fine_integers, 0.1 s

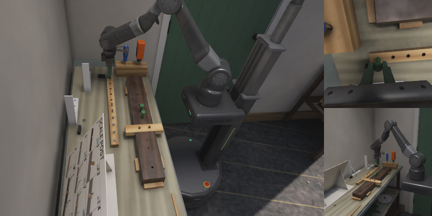R 589 -236 87, 0 0 -100, 0 100 0, 20. Base. Camera 645 829 871, -27 -67 -69, -96 21 17
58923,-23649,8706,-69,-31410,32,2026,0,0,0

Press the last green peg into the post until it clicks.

57927,-22069,10740,-70,-31409,41,25,-12,6,-2
